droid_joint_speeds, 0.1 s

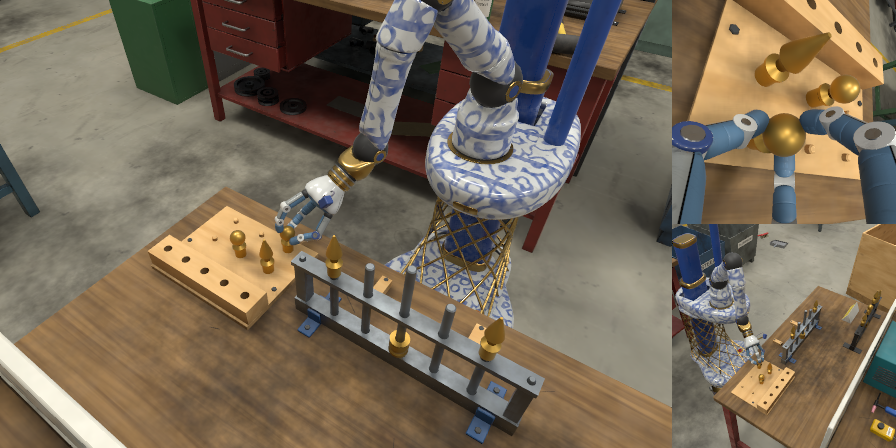R joints 25 38 -4 133 -2 -43 73, 519 -256 54, 69 -39 -61, -28 -92 27, 27, tips 0 -22 147, 19 11 146, -18 11 146. Torso joints 486. Base. Camera 1081 213 777, -61 -38 -69, -53 85 0

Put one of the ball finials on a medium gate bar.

[-0.08, -0.41, 0.01, 0.12, 0.05, 0.29, -0.04, 0.91, 0.000, 0.000, 0.000, 0.000, 0.000, 0.000, 0.000, 0.000, 0.000, -0.001, 0.000, 0.000, 0.00]
